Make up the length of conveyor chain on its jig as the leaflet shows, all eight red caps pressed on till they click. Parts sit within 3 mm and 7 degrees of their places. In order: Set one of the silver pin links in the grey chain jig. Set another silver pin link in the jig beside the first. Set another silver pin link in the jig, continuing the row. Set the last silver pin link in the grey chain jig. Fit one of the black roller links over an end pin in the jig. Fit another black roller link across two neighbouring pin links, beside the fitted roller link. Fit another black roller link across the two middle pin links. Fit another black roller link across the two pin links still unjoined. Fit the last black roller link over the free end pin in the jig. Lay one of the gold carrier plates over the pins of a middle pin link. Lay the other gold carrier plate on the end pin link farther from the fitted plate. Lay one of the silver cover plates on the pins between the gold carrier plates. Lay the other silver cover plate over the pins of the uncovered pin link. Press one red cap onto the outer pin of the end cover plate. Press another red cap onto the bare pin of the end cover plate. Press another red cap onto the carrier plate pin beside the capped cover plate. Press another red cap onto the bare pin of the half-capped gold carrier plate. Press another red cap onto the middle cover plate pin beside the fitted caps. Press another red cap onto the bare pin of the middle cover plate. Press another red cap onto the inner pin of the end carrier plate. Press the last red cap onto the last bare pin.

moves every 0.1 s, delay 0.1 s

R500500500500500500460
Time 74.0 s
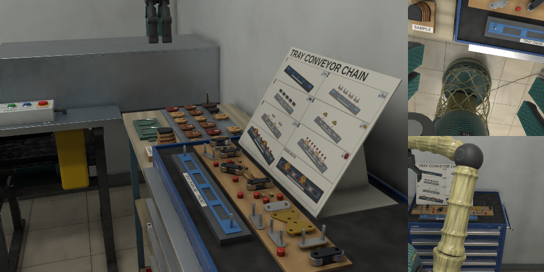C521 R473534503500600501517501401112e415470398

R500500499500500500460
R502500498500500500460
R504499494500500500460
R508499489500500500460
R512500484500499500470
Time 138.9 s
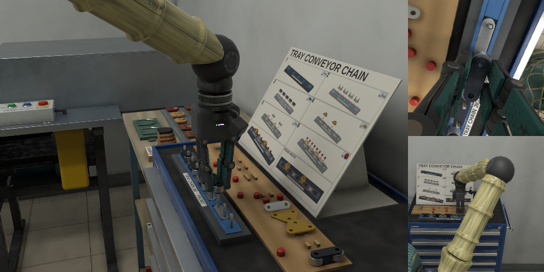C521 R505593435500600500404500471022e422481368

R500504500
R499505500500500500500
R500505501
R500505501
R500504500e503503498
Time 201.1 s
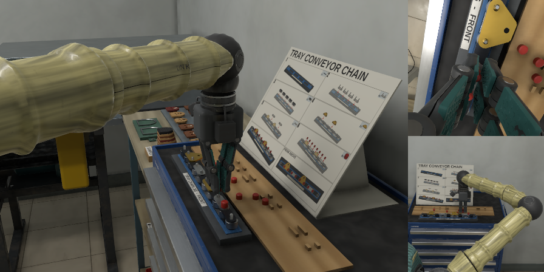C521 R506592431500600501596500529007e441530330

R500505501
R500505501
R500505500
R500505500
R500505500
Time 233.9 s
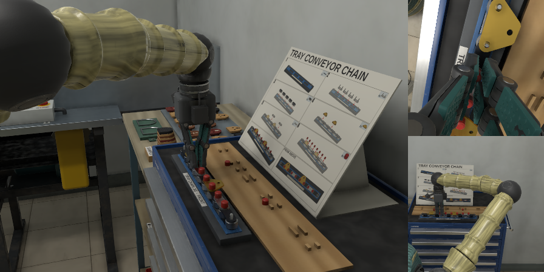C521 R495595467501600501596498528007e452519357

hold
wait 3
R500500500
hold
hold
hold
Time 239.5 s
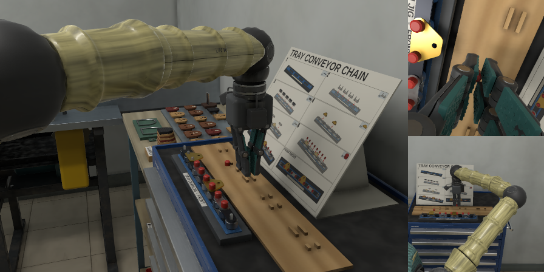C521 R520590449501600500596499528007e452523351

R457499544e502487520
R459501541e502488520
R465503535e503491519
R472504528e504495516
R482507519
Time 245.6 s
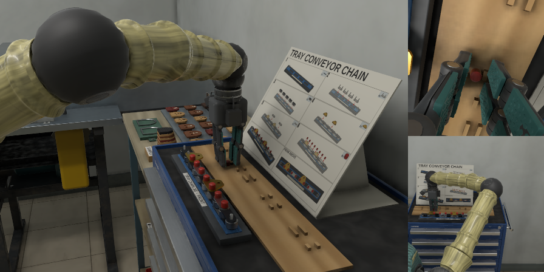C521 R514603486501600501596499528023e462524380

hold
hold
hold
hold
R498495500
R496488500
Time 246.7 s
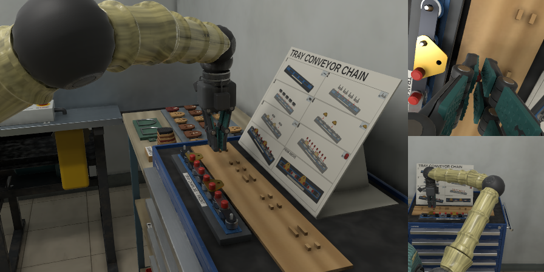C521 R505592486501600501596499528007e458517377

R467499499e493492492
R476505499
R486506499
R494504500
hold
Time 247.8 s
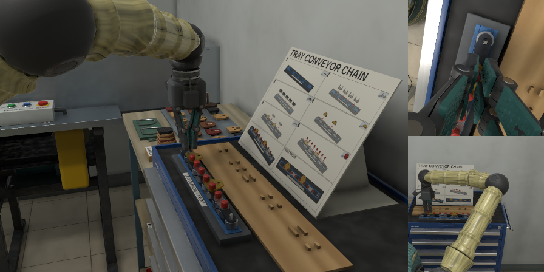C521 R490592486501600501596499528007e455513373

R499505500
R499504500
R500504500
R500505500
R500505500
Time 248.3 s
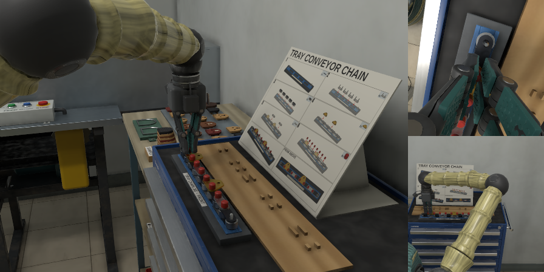C521 R490595486501600501596499529007e455514373

R500507500
R500509500
R500511500e504507501
R500513500
R500515500
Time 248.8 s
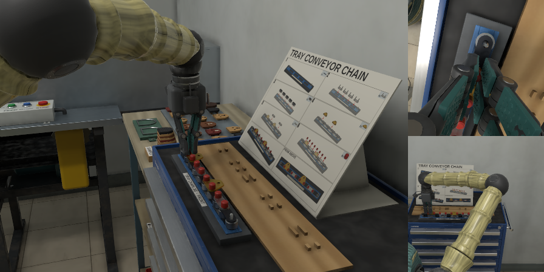C521 R490595486501600501596498528007e455514373

R501501500500500500500
R500501500
R500501500500500501500
hold
hold
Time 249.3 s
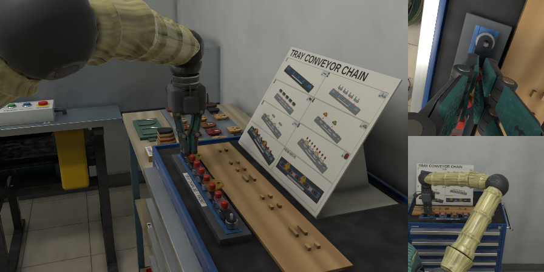C521 R490595486501600501596499529007e455514373

hold
R499501500499500500519
hold
hold
hold
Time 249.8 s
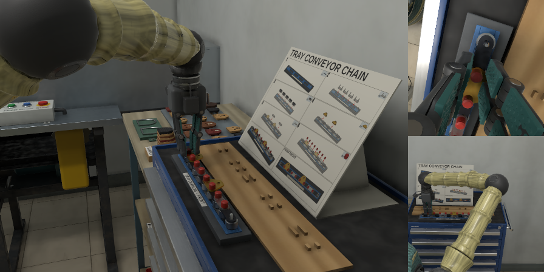C521 R490595486501600500596499529027e455514373

hold
R500495501
R500488501
R500476500e496494498
R499466500500500500534
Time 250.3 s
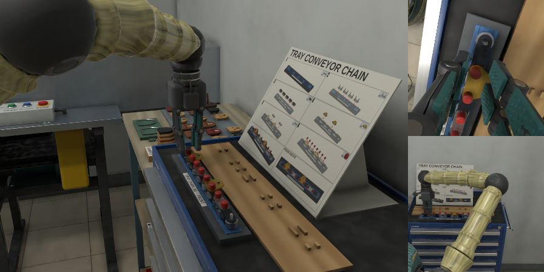C521 R490592486501600500596499528026e455513373

R498458500
R495454500e488484498
R487455497e487484494
R480463494e485484491
R479473494e487488491
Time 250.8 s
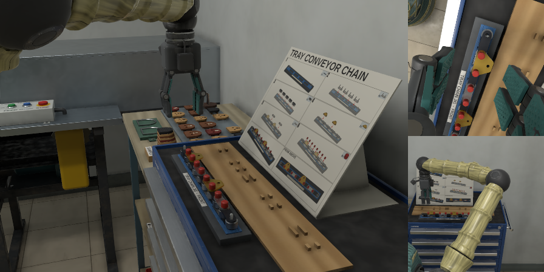C521 R486569485501600501596499528060e449505371

R483484496
R491494498
hold
hold
hold
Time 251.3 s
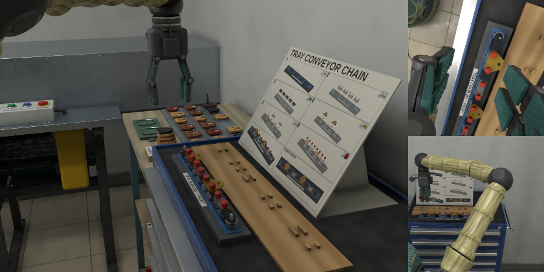C521 R480563483501600501596499528060e445501368

hold
hold
hold
hold
hold
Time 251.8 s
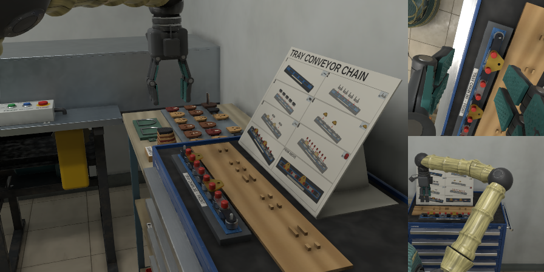C521 R480563483500600500596499528060e445501368

done
